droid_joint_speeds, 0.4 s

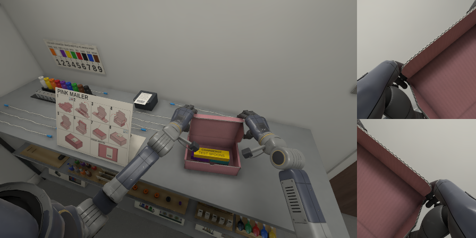R joints 34 30 -47 87 41 -30 -19, 650 -104 1031, 59 28 -76, 68 33 65, 61, tips 14 9 124, 21 84 125, 4 85 125, -12 85 122, -28 87 110. L joints 42 27 -66 97 -6 -34 31, 622 111 1032, 64 -12 -76, -74 15 -65, 60, tips 14 -9 124, 21 -84 125, 4 -84 125, -12 -85 122, -28 -87 109. Torso joints 660. Base. Head 16 43. Camera 113 23 1526, 70 20 -68, 28 -96 0

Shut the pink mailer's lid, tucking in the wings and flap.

[0.09, 0.04, -0.17, -0.11, 0.42, 0.12, -0.35, 0.38, 0.000, 0.000, 0.000, 0.002, 0.001, 0.000, 0.000, 0.000, 0.000, 0.000, 0.000, 0.000, 0.000, 0.000, 0.000, 0.07, 0.03, -0.11, -0.09, 0.14, 0.18, -0.10, 0.37, 0.000, 0.000, 0.000, 0.000, 0.000, 0.000, 0.000, 0.000, 0.000, 0.000, 0.000, 0.000, 0.000, 0.000, 0.000, -0.001, 0.000, 0.000, 0.000, 0.00, 0.00]
